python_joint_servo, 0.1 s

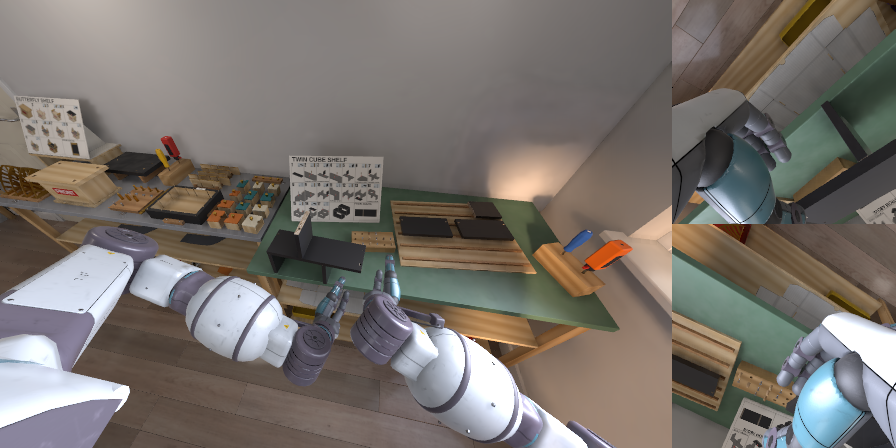R joints 29 31 -59 138 -14 -97 -116, 502 -68 222, 100 -5 -5, -5 3 -100, 50, tips 21 23 153, 30 93 154, 6 94 154. L joints 68 43 -116 133 -16 -80 -79, 474 56 126, 97 -25 1, 0 2 100, 50, tips 21 -23 154, 30 -93 154, 6 -94 154. Torso joints 552. Base. Camera 130 12 755, 70 12 -71, 17 -99 0
right.servo_j([0.504, 0.542, -1.032, 2.410, -0.238, -1.699, -2.016])
right.gripper.move(0.050)
right.move_thumb(0.021, 0.023, 0.153)
right.move_index(0.030, 0.093, 0.154)
right.move_middle(0.006, 0.094, 0.154)
left.servo_j([1.194, 0.746, -2.016, 2.323, -0.276, -1.389, -1.376])
left.gripper.move(0.050)
left.move_thumb(0.021, -0.023, 0.154)
left.move_index(0.030, -0.093, 0.154)
left.move_middle(0.006, -0.094, 0.154)
torso.move(0.552)
base.move(0.000, 0.000, 0.000)

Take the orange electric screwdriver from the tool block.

right.servo_j([0.505, 0.539, -1.033, 2.409, -0.240, -1.701, -2.017])
left.servo_j([1.194, 0.749, -2.017, 2.324, -0.278, -1.386, -1.375])
left.move_thumb(0.022, -0.023, 0.153)
left.move_index(0.030, -0.092, 0.154)
base.move(0.000, -0.014, 0.000)
